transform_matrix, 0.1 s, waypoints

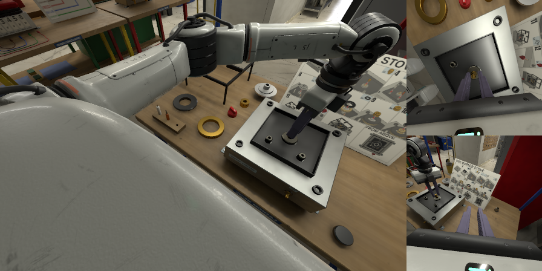R 456 -336 1113, 73 39 -56, 47 -88 0, 19. L 530 9 926, -1 0 -100, 98 -21 0, 23. Base. Camera 127 46 1301, 46 37 -81, 63 -78 0
right matrix: 0.495 0.470 0.730 0.456 0.260 -0.883 0.391 -0.336 0.829 -0.004 -0.560 1.113; gripper: 0.019
left matrix: 0.209 0.978 -0.006 0.530 0.978 -0.209 -0.004 0.009 -0.005 -0.005 -1.000 0.926; gripper: 0.023
base: 0.000 0.000 0.000

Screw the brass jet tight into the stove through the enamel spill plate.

right matrix: 0.495 0.470 0.731 0.455 0.260 -0.883 0.391 -0.337 0.829 -0.004 -0.560 1.114
left matrix: 0.214 0.977 -0.008 0.530 0.977 -0.214 -0.002 0.009 -0.004 -0.007 -1.000 0.926; gripper: 0.000
